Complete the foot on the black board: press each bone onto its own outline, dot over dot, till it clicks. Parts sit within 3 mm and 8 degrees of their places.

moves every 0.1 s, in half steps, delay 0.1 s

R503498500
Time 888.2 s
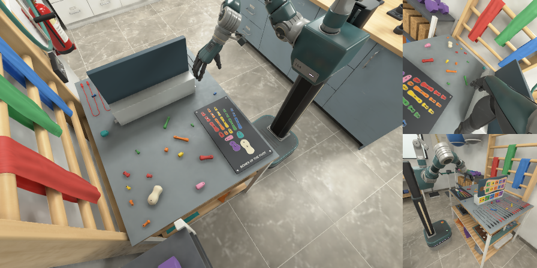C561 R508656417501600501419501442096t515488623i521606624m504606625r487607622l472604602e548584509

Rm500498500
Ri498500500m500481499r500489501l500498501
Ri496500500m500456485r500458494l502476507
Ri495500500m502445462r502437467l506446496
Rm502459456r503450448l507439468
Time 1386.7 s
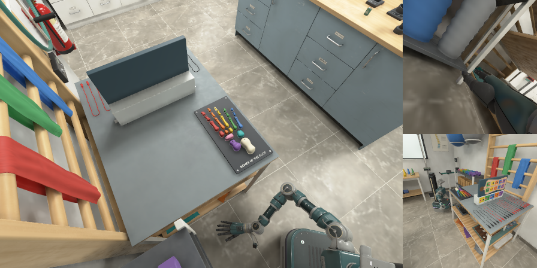C561 R544885263460592499408460498037t566590586i533640601m505645611r478638605l452617590e642829322

Rt503498501i500501499m500507493r499505495l499503497
Rm500509492
Rl500501498
hold
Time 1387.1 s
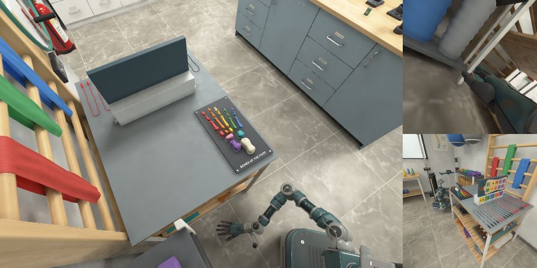C561 R544885263460592499408460498041t568588587i533640601m505649607r478640602l452619588e642829322

hold
Ri499495504m500495505r501495505l501498503
Rl501494506
Ri499495505m500495504r501495505l501496504
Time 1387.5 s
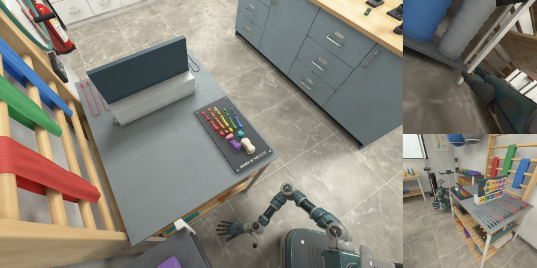C561 R544885263460592499408460498039t569588587i533637603m505648608r478639604l453618590e642829322

Ri500497503m500496503r500496503
Rm500499500r500499500
Ri500497503m500496503r500498502l500499501
Ri500499501m500499501r500500501
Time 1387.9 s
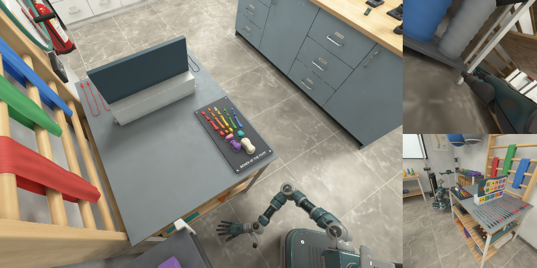C561 R544885263460592499408460498035t569588587i533633607m505643612r479634607l453614593e642829322

Rr500499501
hold
hold
R473520496500500506500i501507494m500507494r499507493l499505495
R445542490500498508500i502512488m500513487r499513487l498509490e472530460
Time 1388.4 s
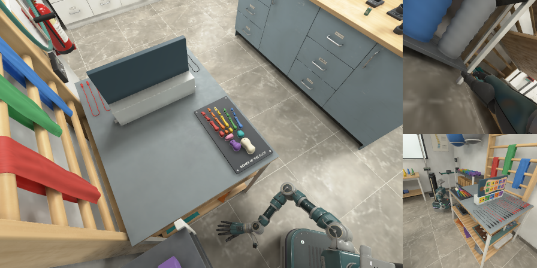C561 R543885263460592499408460498034t569588587i533633607m505643613r479634608l453613594e642831320

R435554488500498511500i502512487m500513486r498513486l498510489e468536450
R434552490500498514500r499508491
R436554490500498514500i500503496l499502497
R441550491500500511500
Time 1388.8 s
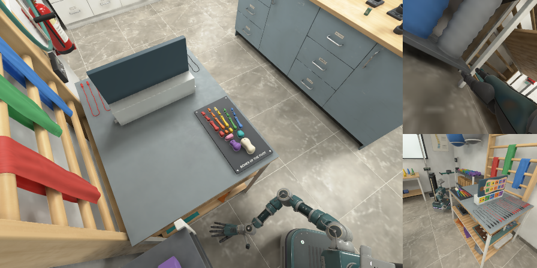C561 R530895261453588498412453497048t569588587i535645594m505656599r477647594l451624582e636837312

R465532493
R487510496500500503500
hold
hold
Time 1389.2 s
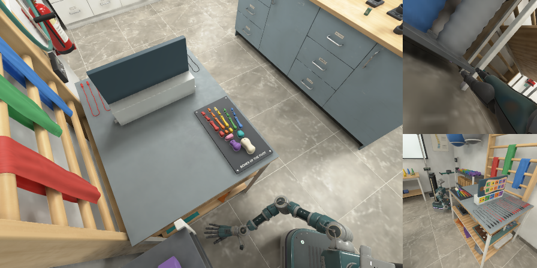C561 R522902259449586498414449497048t569588587i534646594m505657598r477648593l451623582e633843302

R501498501
R504498504 B501501501
R507498510500502500500 B502501504
R510498513 B503500507
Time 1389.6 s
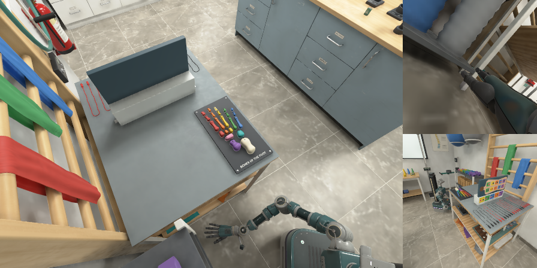C561 R522902259449586498414449497048t569588587i534646594m505657598r477648593l451623582e633843302

R513498518500504500500 B503500509
R518500524501506501500 B505500511
R521500530501506501500e518496521 B506500514
R524500533500506500500 B507500516
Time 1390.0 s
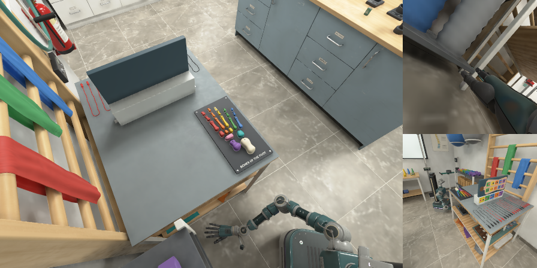C561 R522902260448586499414448497048t569588587i534646594m505657598r477648593l451623582e633843304

R525496537500506500500 B507500518
R531500540500508500500 B508500520
R532500544500510500500 B509500521
R534500545500510500500 B509501522
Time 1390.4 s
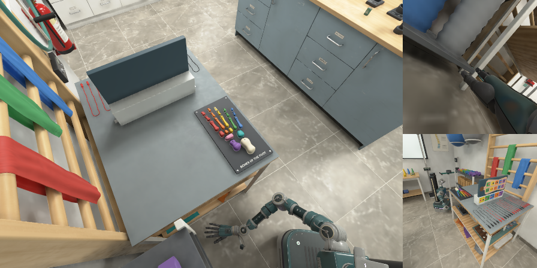C561 R522902260448586498414448497048t569588587i534646594m505657598r477648593l451623582e630842308

R534498545500508500500 B509501522
R535498547500508500500 B510501523
R536500548501510499500e530486530 B510500523
R535500547501510499500e528486528 B510500524
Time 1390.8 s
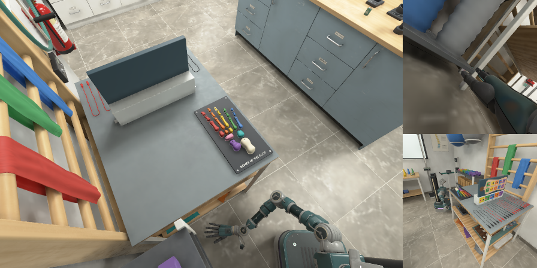C561 R522902260449586498414449498048t569588587i534646594m505657598r477648593l451623582e627841311

R534498545501510501500e530488527 B509500523
R535500544500508500500 B509500522
R531498543500508500500 B509500521
R528498540500508500500 B508501520
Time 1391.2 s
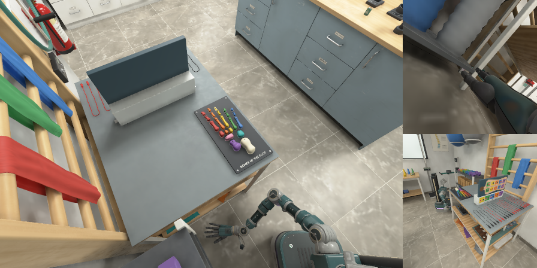C561 R522902260449586498414449497048t569588587i534646594m505657598r477648593l451623582e623838314

R527500536500508500500 B508501518
R525500531500506500500 B507500516
R521498530501506501500 B506500514
R518498524 B504500512
